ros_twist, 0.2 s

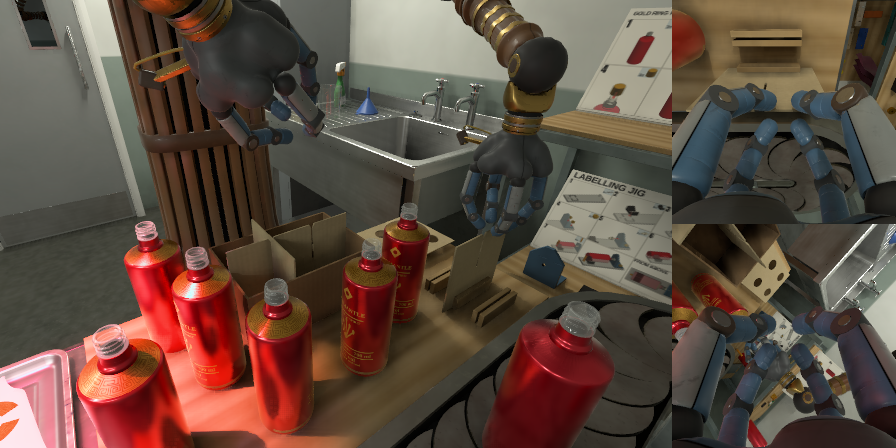R 570 -35 408, -36 66 -66, -4 70 71, 32, tips 0 -26 179, 26 0 179, 0 26 179, -26 0 179. L 686 336 188, 0 0 -100, -74 67 0, 29, tips 0 25 179, 25 0 179, 0 -24 178, -24 0 179. Base. Camera 1022 -260 519, -73 48 -49, 54 84 1

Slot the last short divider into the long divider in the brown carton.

right_twist: {linear: {x: 0.000, y: 0.000, z: 0.000}, angular: {x: 0.00, y: 0.00, z: 0.00}}
right_gripper: {position: 0.032}
right_thumb: {thumb_x: 0.000, thumb_y: 0.000, thumb_z: 0.000}
right_index: {index_x: 0.000, index_y: 0.000, index_z: 0.000}
right_middle: {middle_x: 0.000, middle_y: 0.000, middle_z: 0.000}
right_ring: {ring_x: 0.000, ring_y: 0.000, ring_z: 0.000}
left_twist: {linear: {x: 0.001, y: 0.001, z: -0.092}, angular: {x: 0.00, y: 0.00, z: 0.00}}
left_gripper: {position: 0.022}
left_thumb: {thumb_x: 0.000, thumb_y: -0.025, thumb_z: 0.003}
left_index: {index_x: -0.028, index_y: 0.001, index_z: 0.004}
left_middle: {middle_x: 0.001, middle_y: 0.021, middle_z: -0.001}
left_ring: {ring_x: 0.028, ring_y: 0.003, ring_z: 0.002}
cmd_vel: {linear: {x: 0.000, y: 0.000}, angular: {z: 0.00}}
